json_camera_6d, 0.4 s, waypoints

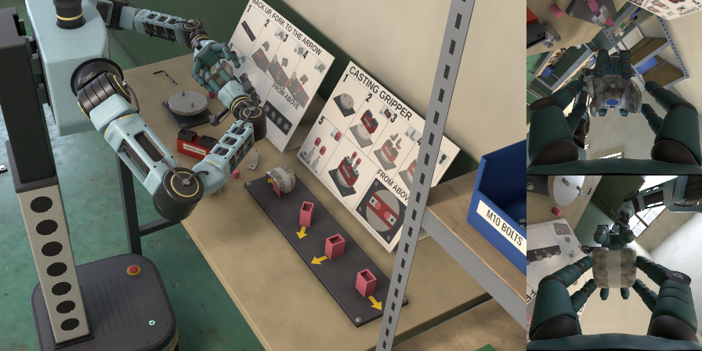R -110 -259 1876, -39 -60 70, -57 -44 -69, 51, tips 19 -34 130, 19 34 131, -19 33 131, -19 -32 131. L -117 -274 1891, 37 61 -70, 73 -66 -19, 82, tips 19 48 131, 19 -50 131, -19 -50 131, -19 47 131. Base. Camera 2116, 3 -76 -65
{"right": {"position": [-0.110, -0.259, 1.876], "rotation": [-0.725, 0.667, 0.170, -0.570, -0.443, -0.692], "gripper": 0.051, "thumb": [0.019, -0.034, 0.130], "index": [0.019, 0.034, 0.131], "middle": [-0.019, 0.033, 0.131], "ring": [-0.019, -0.032, 0.131]}, "left": {"position": [-0.117, -0.274, 1.891], "rotation": [0.575, 0.441, 0.689, 0.730, -0.657, -0.188], "gripper": 0.082, "thumb": [0.019, 0.048, 0.131], "index": [0.019, -0.050, 0.131], "middle": [-0.019, -0.050, 0.131], "ring": [-0.019, 0.047, 0.131]}, "base": [0.000, 0.000, 0.000]}

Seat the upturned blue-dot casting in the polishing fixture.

{"right": {"position": [-0.059, -0.198, 1.814], "rotation": [-0.611, 0.791, 0.027, -0.699, -0.524, -0.487], "gripper": 0.036, "thumb": [0.019, -0.011, 0.125], "index": [0.019, -0.003, 0.118], "middle": [-0.019, -0.003, 0.118], "ring": [-0.019, 0.004, 0.118]}, "left": {"position": [-0.160, -0.361, 1.996], "rotation": [0.377, 0.253, 0.891, 0.865, -0.441, -0.241], "gripper": 0.081, "thumb": [0.019, 0.050, 0.130], "index": [0.019, -0.049, 0.131], "middle": [-0.019, -0.049, 0.131], "ring": [-0.019, 0.049, 0.131]}, "base": [0.000, 0.000, 0.000]}
